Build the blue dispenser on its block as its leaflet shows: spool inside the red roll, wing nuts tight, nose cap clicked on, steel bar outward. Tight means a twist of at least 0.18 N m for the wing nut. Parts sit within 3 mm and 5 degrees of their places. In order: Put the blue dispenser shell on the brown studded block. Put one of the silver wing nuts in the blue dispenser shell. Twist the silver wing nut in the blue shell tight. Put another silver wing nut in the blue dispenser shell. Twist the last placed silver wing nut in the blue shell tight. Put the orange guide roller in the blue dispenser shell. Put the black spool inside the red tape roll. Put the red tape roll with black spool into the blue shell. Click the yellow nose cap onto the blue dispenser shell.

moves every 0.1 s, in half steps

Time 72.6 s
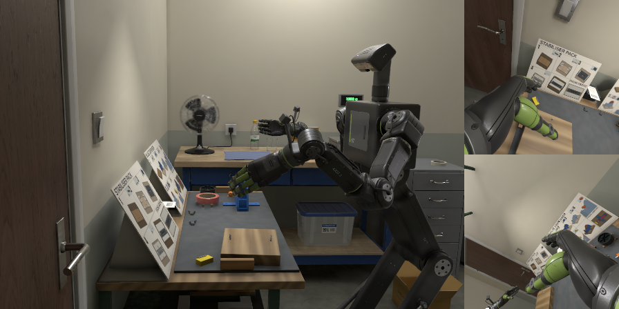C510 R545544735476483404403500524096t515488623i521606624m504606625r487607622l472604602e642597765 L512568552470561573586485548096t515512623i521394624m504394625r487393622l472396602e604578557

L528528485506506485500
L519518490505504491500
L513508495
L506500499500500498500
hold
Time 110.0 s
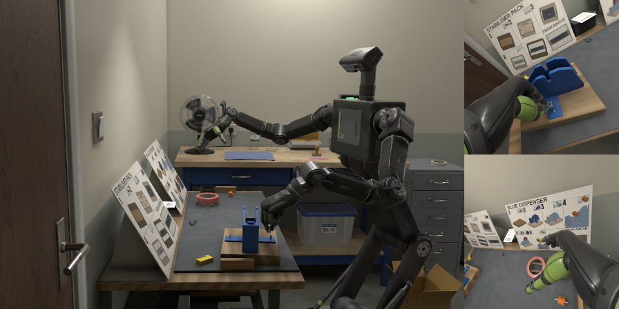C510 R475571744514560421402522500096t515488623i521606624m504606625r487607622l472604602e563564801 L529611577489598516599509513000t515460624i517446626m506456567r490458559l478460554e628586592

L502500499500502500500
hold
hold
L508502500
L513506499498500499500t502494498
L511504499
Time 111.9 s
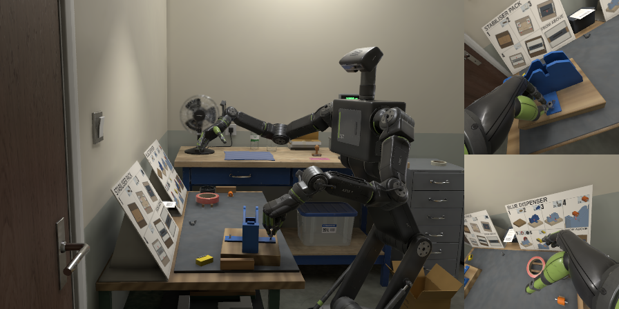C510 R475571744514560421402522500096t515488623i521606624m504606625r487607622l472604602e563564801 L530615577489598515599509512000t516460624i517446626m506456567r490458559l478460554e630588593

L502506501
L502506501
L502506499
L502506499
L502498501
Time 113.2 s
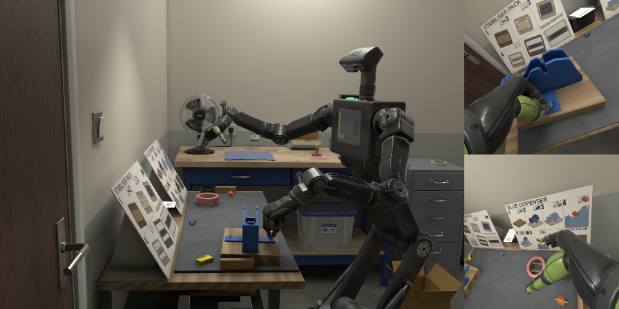C510 R476571744514560421402522500096t515488623i521606624m504606625r487607622l472604602e563564801 L530616577489598515599509512000t516460625i516445626m506456566r490458559l478460554e630588593

Lt500503500i500497500
Lt501505499i500495499
Lt500515499i499485499m500500502r500500502l500500502
Lt500516500i499484500m500499504r500500503l501501503
Lt499512500r500500503l501502503
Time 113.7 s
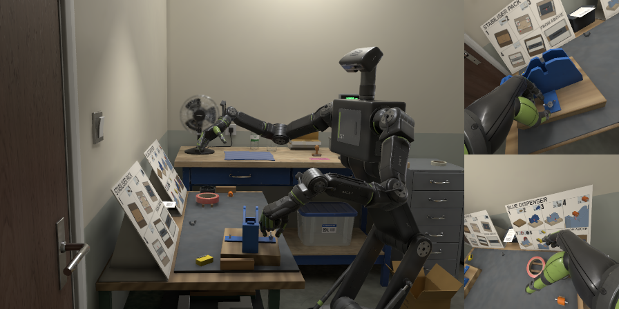C510 R475571744514560421402522500096t515488623i521606624m504606625r487607622l472604602e563564801 L530616576489598515599509512017t516475624i516431625m506456569r490458562l479460556e630588593

Lm500499503l501501503
Lm500500502r500500502l500500502
Lm500500502
L504500499m500500502r500500502l500500501
L506500500499502502500l500500501
L508500500496504505500r500501501
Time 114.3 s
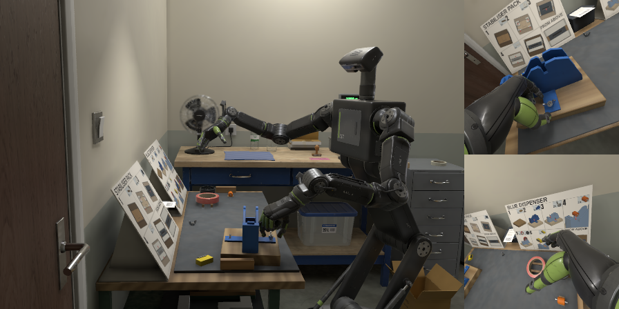C510 R475571744514560421402522500096t515488623i521606624m504606625r487607622l472604602e563564801 L531616577489598515599509511022t515478624i515428625m506456573r490458565l479461559e631588593

L510502501496506505500m500501501
L513502499496506505500r500501501
L513502499494506507500m500501501
L513502499494506507500m500500501
L513504499496506507500
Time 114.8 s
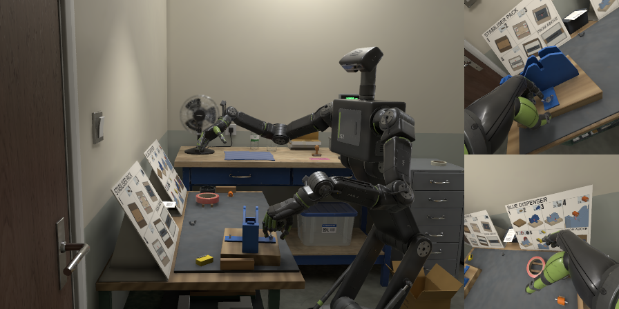C510 R476571744514560421402522500096t515488623i521606624m504606625r487607622l472604602e563564801 L533618576484598511599515505021t515478624i515428625m506457574r490460566l479461559e635590593

L506500508
L496500520
L496498528
L502498530
L514498523
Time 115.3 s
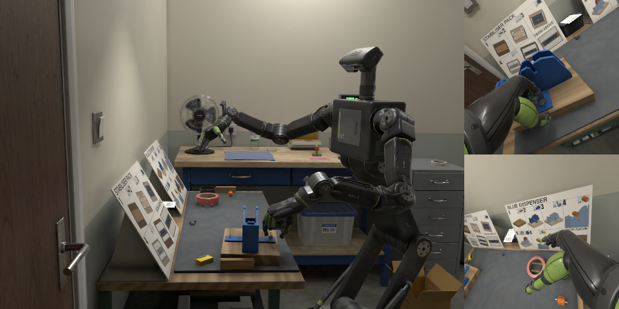C510 R475571744514560421402522500096t515488623i521606624m504606625r487607622l472604602e563564801 L533618582482598510598517504021t515478624i515428625m506456574r490460566l479461559e637592595

L524498517
L529498506
L532500497i500502500
L529498485i500505499
L521498477i500506499
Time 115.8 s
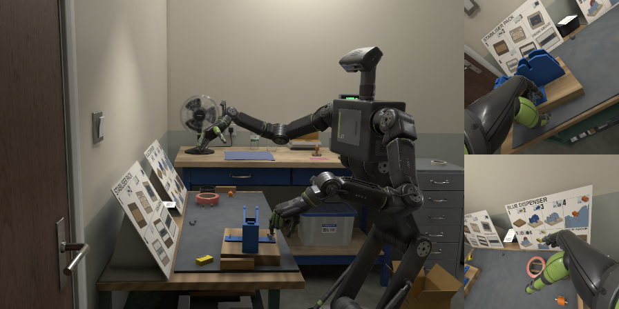C510 R475571744514560421402522500096t515488623i521606624m504606625r487607622l472604602e563564801 L540618583482598510598517504023t515478624i515424626m506456574r490460566l479461559e644592594

L510500472i500507499
L501500467
L490498470i499503500
L479500477
L474500490i498498500
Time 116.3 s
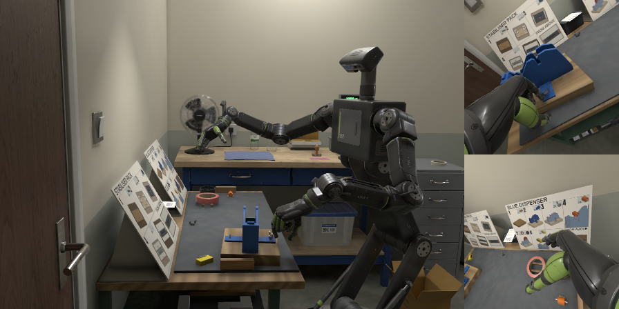C510 R476571744514560421402522500096t515488623i521606624m504606625r487607622l472604602e563564801 L539618576483598511598517504019t515478624i516433625m506456574r490460566l479461559e641590592

L472498502
L475498514i499495501
L483498522i499494501
L494498527i499493501
L504498530
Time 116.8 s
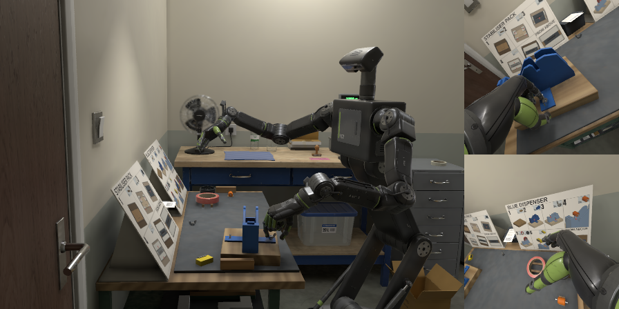C510 R475571743514560421402522500096t515488623i521606624m504606625r487607622l472604602e563564801 L533618579483598510598517504020t515478624i514429625m506456574r490460566l479461559e637591594

L515498529i500496500
L525498522i501499500
L531498509i501501500
L532498499i501504500
L527498487i501506500
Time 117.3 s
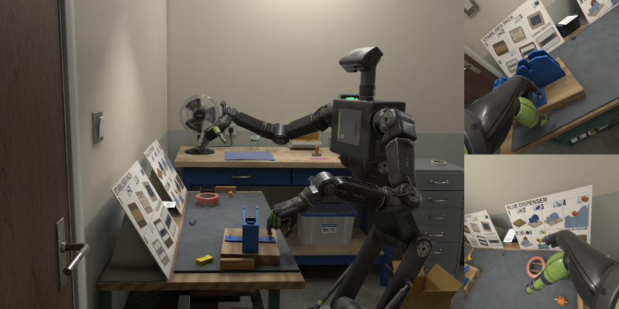C510 R475571744514560421402522500096t515488623i521606624m504606625r487607622l472604602e563564801 L538618584482598511598517504025t515478624i514421626m506456574r490460566l479461559e643593594

L521500477i501508499
L513500468i501509499
L505500462i499509499
L490498468i499506499
L480500476
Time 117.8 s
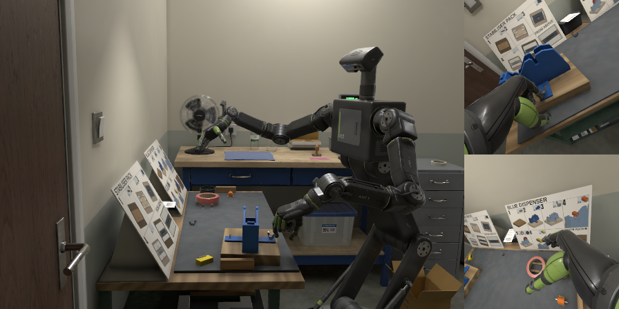C510 R476571744514560421402522500096t515488623i521606624m504606625r487607622l472604602e563564801 L540618577483598511598517503019t515478624i516432625m506456574r490460566l479461559e643591592

L474500488i499499500
L473498501i499497501
L477498514i499495501
L483498522i499494501
L492498527i499493501
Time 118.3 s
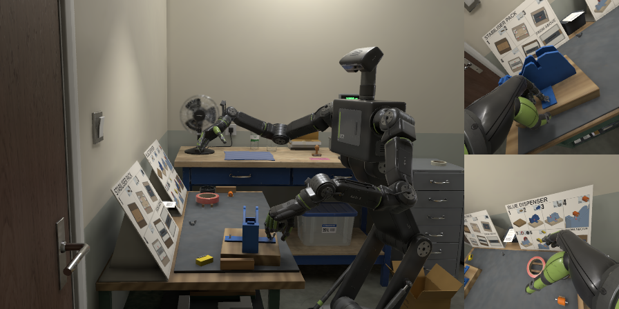C510 R475571743514560421402522500096t515488623i521606624m504606625r487607622l472604602e563564801 L533618578483598511598517504019t515478624i515432625m506456574r490460566l479461559e637590593

L503498532i499494501
L515498527
L523498521
L519498512i501501500
Li501504499
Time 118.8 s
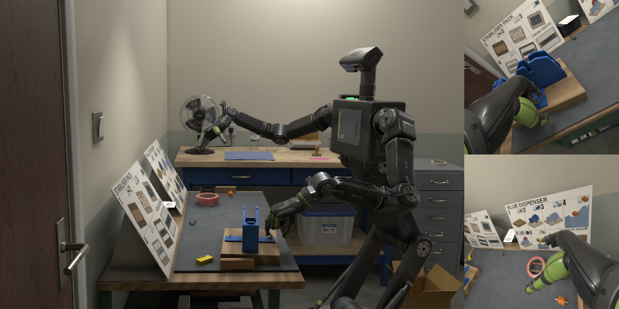C510 R475571744514560421402522500096t515488623i521606624m504606625r487607622l472604602e563564801 L536618584482598510598517504024t515478624i514422626m506456574r490460566l479461559e640592594

L504498499i502505499
Li501506499
Li501506499
Li501507499
L511498499
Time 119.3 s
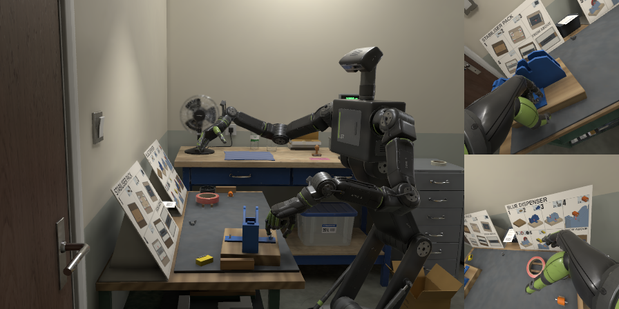C510 R475571744514560421402522500096t515488623i521606624m504606625r487607622l472604602e563564801 L536619584483598511598517504023t515478624i515425625m506456574r490460566l479461559e641592594

L522498496i501507499
L528498489
L526498481i500507500
L516498473
L504500470
